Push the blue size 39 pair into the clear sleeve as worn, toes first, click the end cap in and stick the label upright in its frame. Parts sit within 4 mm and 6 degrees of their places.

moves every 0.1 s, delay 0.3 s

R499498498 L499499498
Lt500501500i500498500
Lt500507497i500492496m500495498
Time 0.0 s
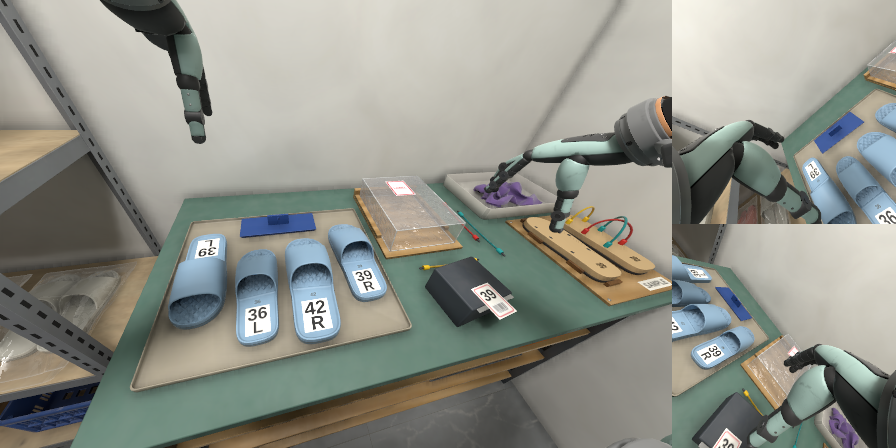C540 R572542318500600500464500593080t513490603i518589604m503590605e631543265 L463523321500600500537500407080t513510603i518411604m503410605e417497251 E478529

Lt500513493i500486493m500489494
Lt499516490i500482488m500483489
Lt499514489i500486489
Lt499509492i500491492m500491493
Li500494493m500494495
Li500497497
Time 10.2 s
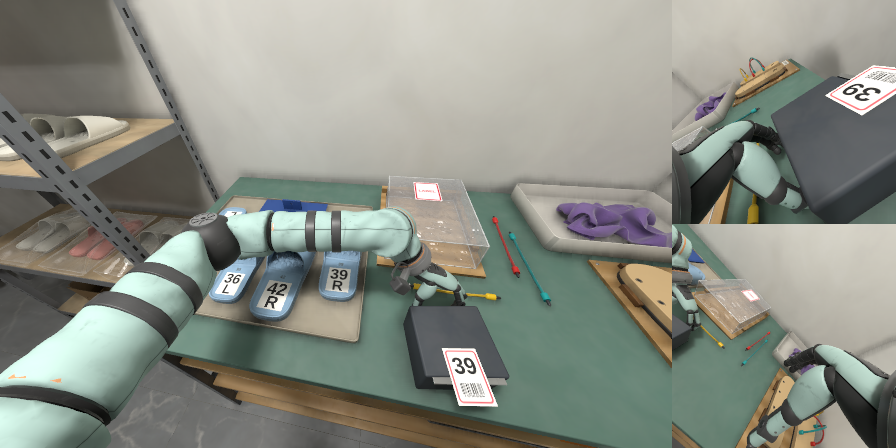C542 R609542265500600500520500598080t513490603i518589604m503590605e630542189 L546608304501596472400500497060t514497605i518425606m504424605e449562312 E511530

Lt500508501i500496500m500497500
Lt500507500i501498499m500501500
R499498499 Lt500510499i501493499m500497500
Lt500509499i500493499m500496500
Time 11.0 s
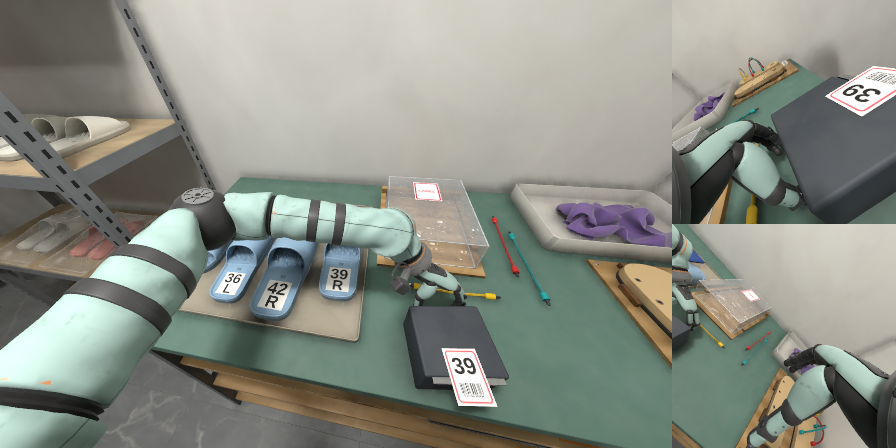C542 R609542266500600500519500598080t513490603i518589604m503590605e630542189 L546608304501596471400500497059t513496604i518424605m504424605e450553313 E511530

L500496505t500506500i500494500m500493500
L500492507m500494500
L500486508t500503500
L500479508
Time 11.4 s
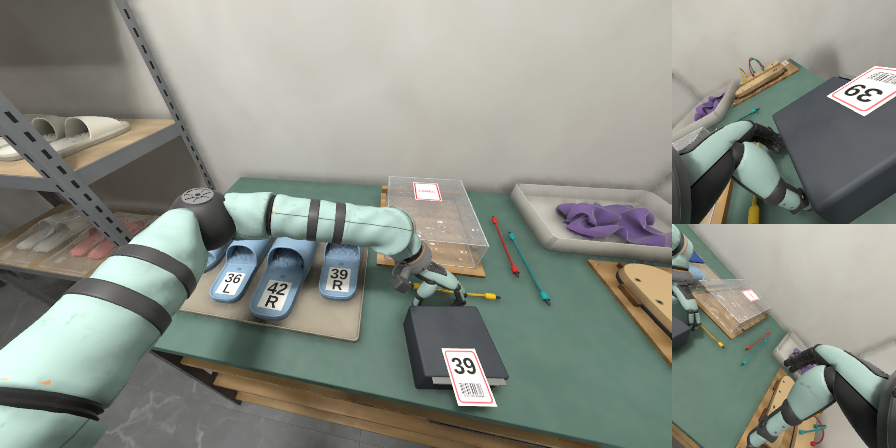C542 R609542266500600500520500598080t513490603i518589604m503590605e630542189 L546607305501596471400500497068t513501605i518420605m503420605e450553313 E511530

L499474507
L496471507
L492470507501500499500i500499500
L485472508503501499500t500505499i500494499m500494500e487484500
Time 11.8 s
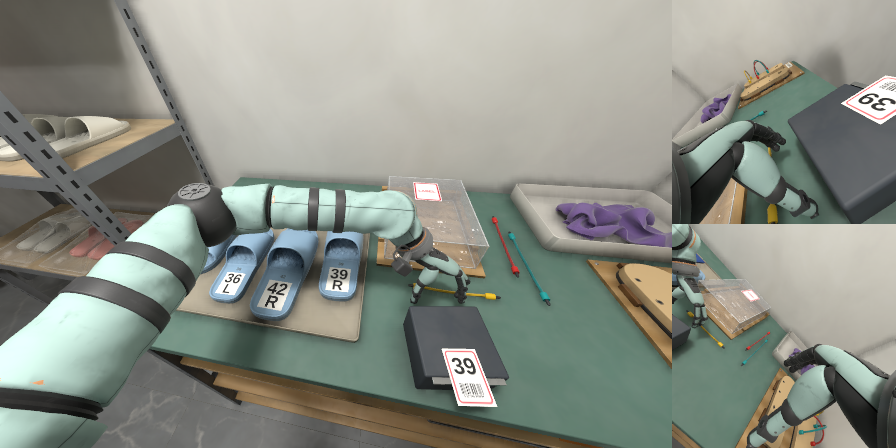C542 R609542266500600500519500598080t513490603i518589604m503590605e630542189 L546601309501596471400500498076t513505605i518416605m503416605e450551313 E511530

L477477509504502499500t500511496i500489496m500488497e480487500
L467484511505503498500t500513494i500488494m500487495e469493499
L458491514506504497500i500493495
L454498515508505497500
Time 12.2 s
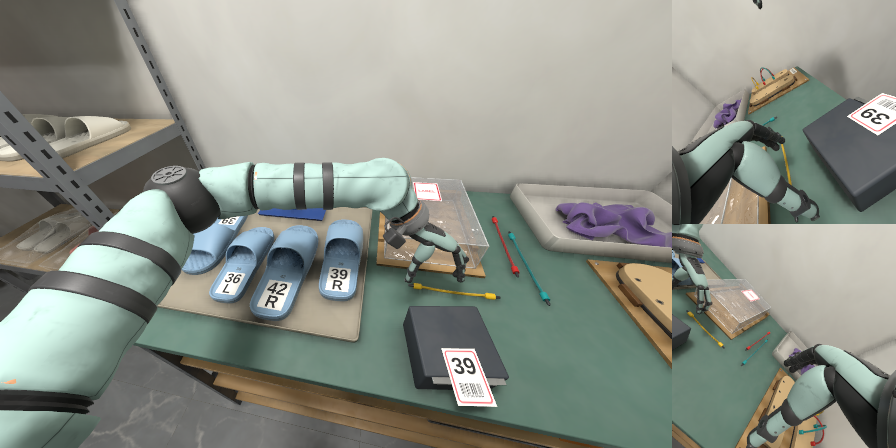C542 R609542266500600500519500598080t513490603i518589604m503590605e630542189 L541589313501597474400501498080t513508604i518412604m503413605e447544313 E511530

L451504516508505497500
L451508515508505497500t501501500i500498499
L453512514508505497500t500501500
L459514513507504498500
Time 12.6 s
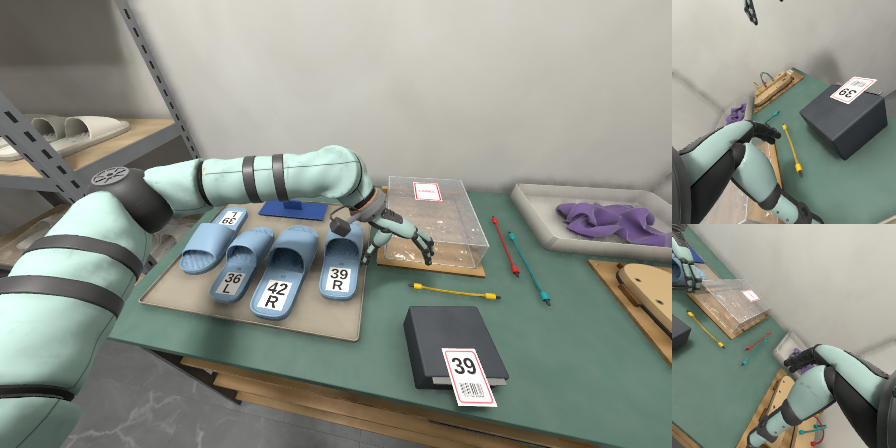C542 R609542266500600500519500598080t513490603i518589604m503590605e630542189 L524587320505599485400506505080t513519599i518404600m503402601e430543312 E511530

L466513511505503499500e474508489
L475509507504502499500e483505492
L483506504503502499500e488505494
L491503502
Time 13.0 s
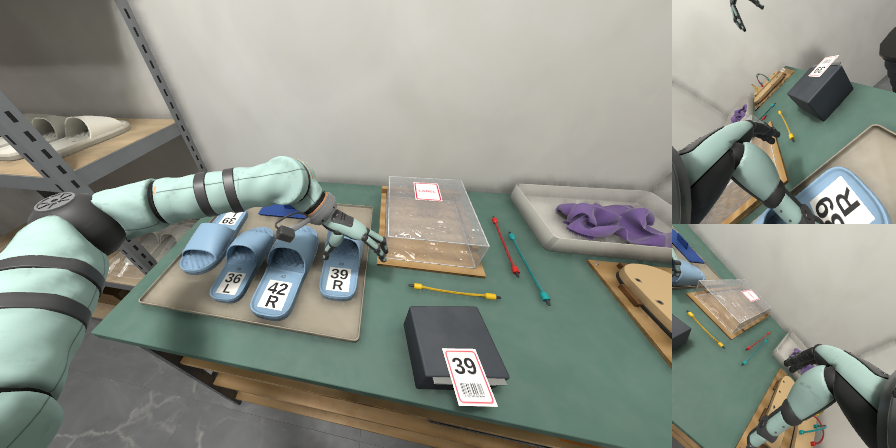C542 R609542266500600500519500598080t513490603i518589604m503590605e630542189 L505592326509600496401509512080t513520599i518402599m503402600e412549307 E511530

hold
L499499499
hold
hold
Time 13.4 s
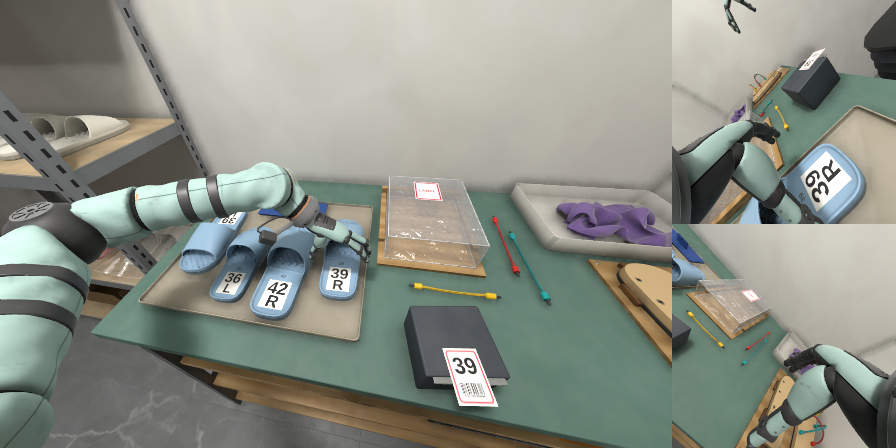C542 R609542266500600500520500598080t513490603i518589604m503590605e630542189 L499595328510600499402510514080t513520599i518402599m503402600e406550304 E511530

L499505499
L499515499
L499522499
L499523499
L499521499
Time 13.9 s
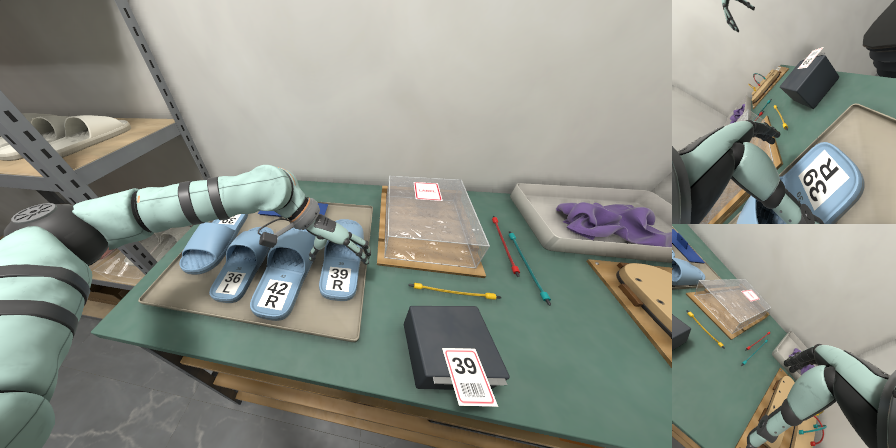C542 R609542266500600500519500598080t513490603i518589604m503590605e630542189 L499597328510600499402510514080t513520599i518402599m503402600e406551304 E511530

L499518499
L499513499
L500508499
L500503499
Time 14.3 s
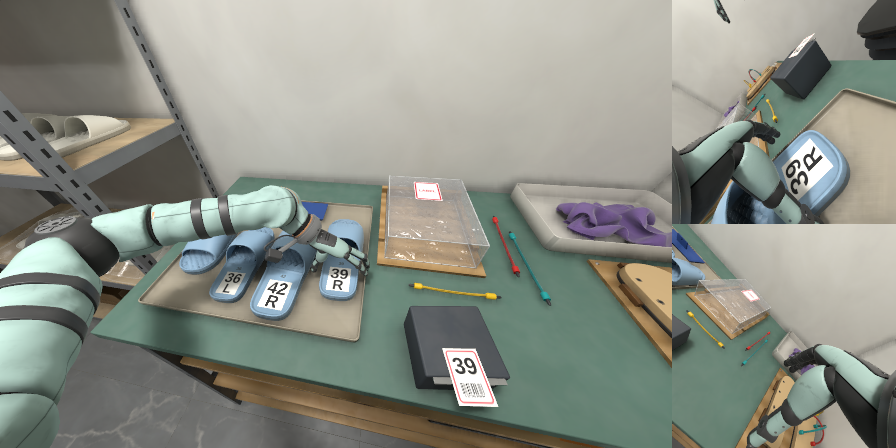C542 R609542266500600500519500598080t513490603i518589604m503590605e630542189 L499607328510600498402510514080t513520599i518402599m503402600e406557304 E511530

hold
hold
Lt500499500i500502501m500501500
Lt500494503i500506504m500505503
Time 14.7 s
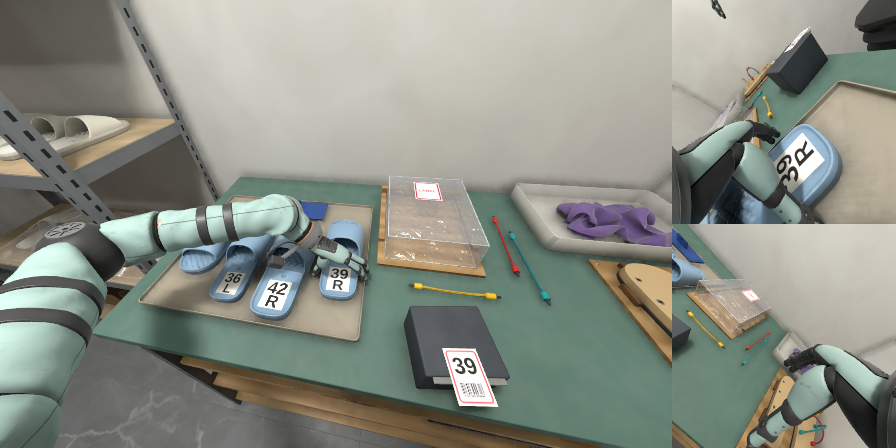C542 R609542266500600500519500598080t513490603i518589604m503590605e630542189 L499611328510600499402510514080t513520599i518402599m503402600e407560304 E511530

hold
Li500508504m500504503
Lt500495502i500508503m500505502
Lt500494503i500507502m500505502
Lm500505501
Lt501500500i500498500m500504501
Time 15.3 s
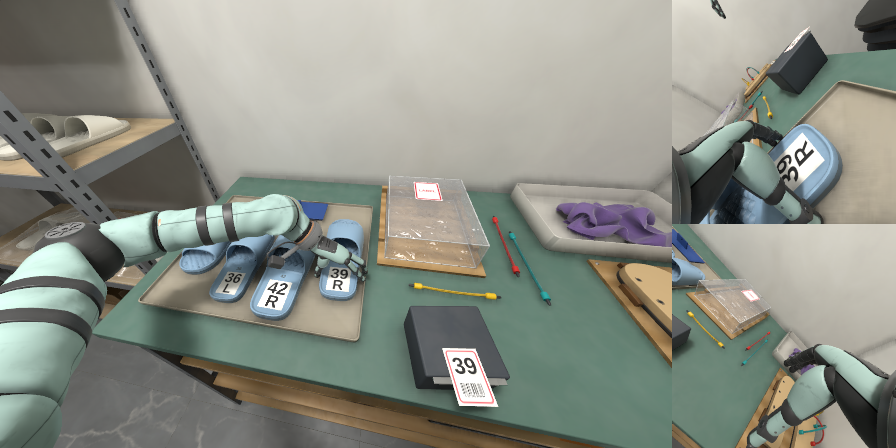C542 R609542266500600500520500598080t513490603i518589604m503590605e630542189 L499611328510600499402510514080t513515601i518408603m503406603e407560304 E511530

Lm500506501
Lt500499500i500501500m500501500
Lt500486504i500512503m500504501
Lt500473504i499519503m500507500
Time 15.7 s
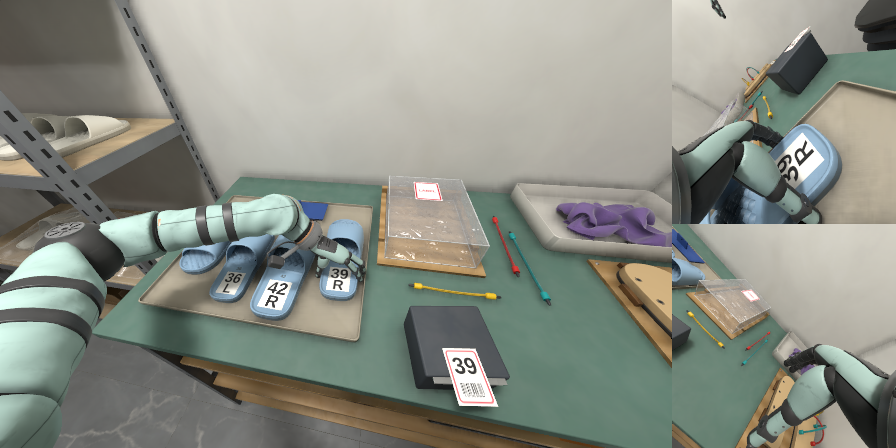C542 R609542266500600500519500598080t513490603i518589604m503590605e630542189 L499611328509600499401510514080t513512603i518412604m503412605e407559304 E511530

Lt500466504i499523503m500511501
Lt500468503
Lt500468502i499525500m500514499
Lm500513499
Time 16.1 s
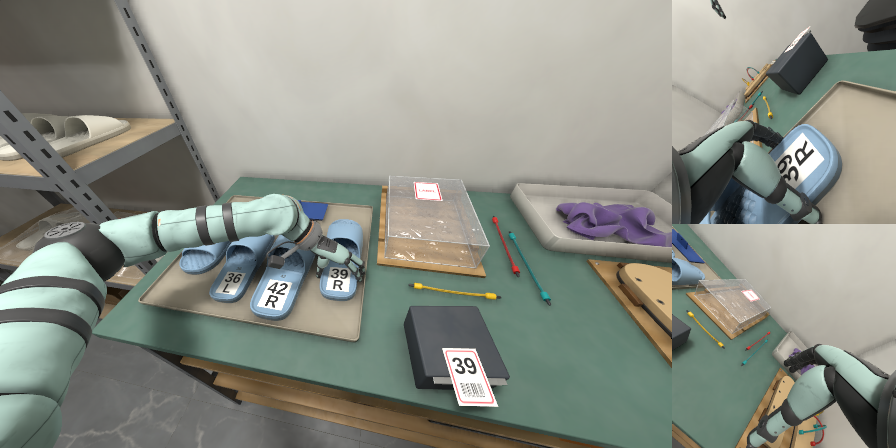C542 R609542266500600500519500598080t513490603i518589604m503590605e630542189 L499611328510600499402510514080t513510603i518415605m503414606e407559304 E511530

L499498499
L499496499
L499495499
L499494499
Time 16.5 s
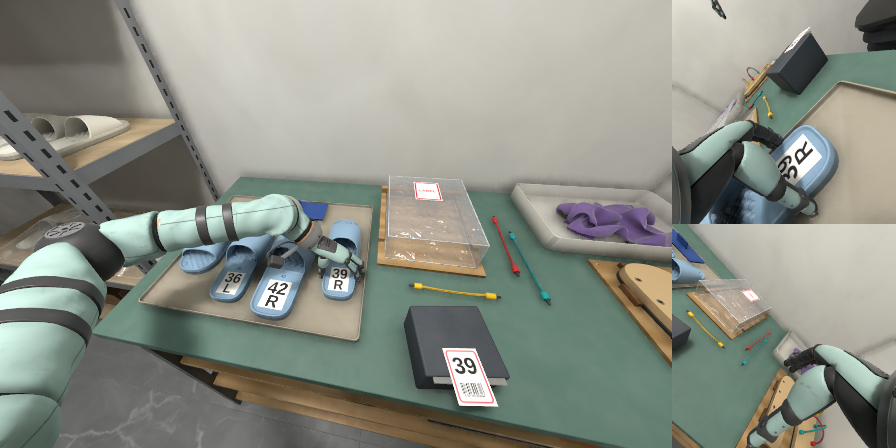C542 R609542266500600500520500598080t513490603i518589604m503590605e630542189 L499611328510600499402510514071t512503605i517421606m503419605e407560304 E511530

L499494499t502473498i500521498m501510499
L500494500
L500493500t501474497i500521498m500510499
L499493499
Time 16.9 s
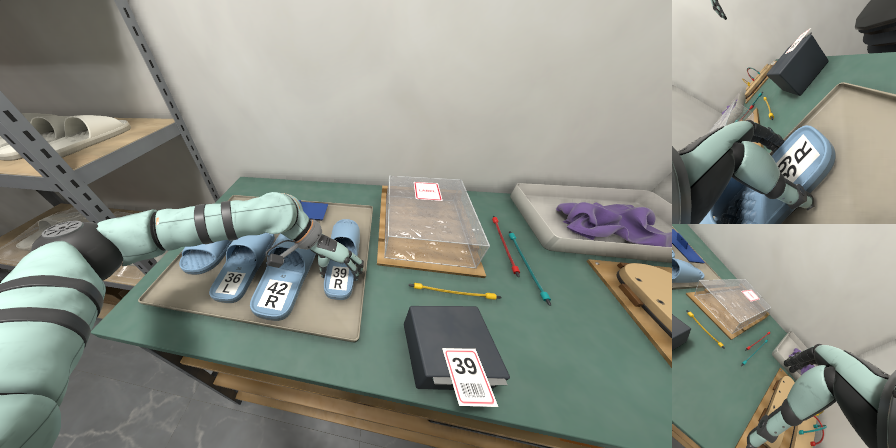C542 R609542266500600500519500598080t513490603i518589604m503590605e630542189 L499609328509600499401510514062t512498606i517424606m503422605e407559304 E511530

L499494499t501473496i499520497m500509499
L499495499
Lt502473496i500520497m500509499
hold
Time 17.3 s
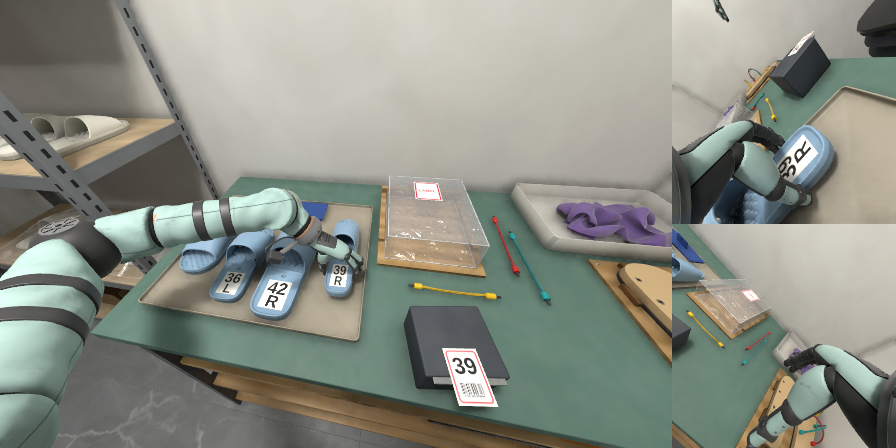C542 R609542266500600500520500598080t513490603i518589604m503590605e630542189 L499607328510600499402510514056t512495606i518427605m503426605e406558304 E511530

hold
L499498499
L499495499
L499492499
L499489499
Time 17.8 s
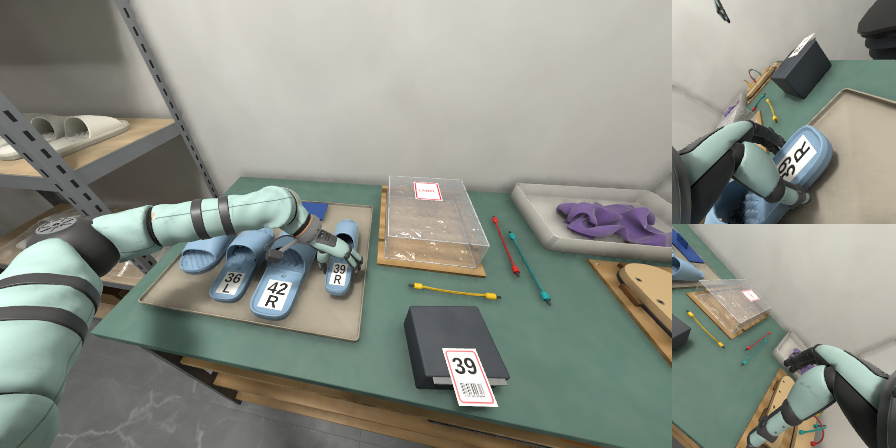C542 R609542266500600500520500598080t513490603i518589604m503590605e630542189 L499606328510600499402510514051t512493605i518430605m503428605e406557304 E511530

L499487499
L500483499
L500479499e501487501
L499475497
